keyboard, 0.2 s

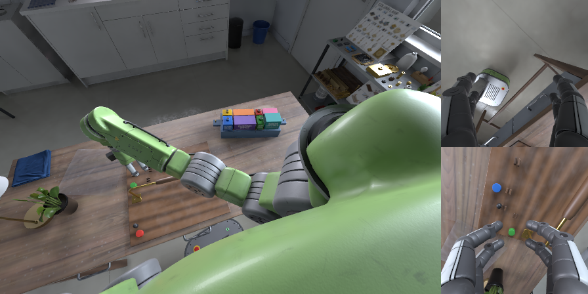R -329 616 273, -4 100 -3, 63 0 -78, 39, tips 18 -27 147, 18 27 146, -18 27 146, -18 -27 147. L -531 651 -337, 0 100 0, -84 0 55, 126, tips 18 74 147, 18 -74 147, -18 -74 147, -18 74 147. Base. Head -30 60. Camera 775, 0 87 50, 100 0 0

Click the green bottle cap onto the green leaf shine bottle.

R> a38 f8 s24 i1 q4
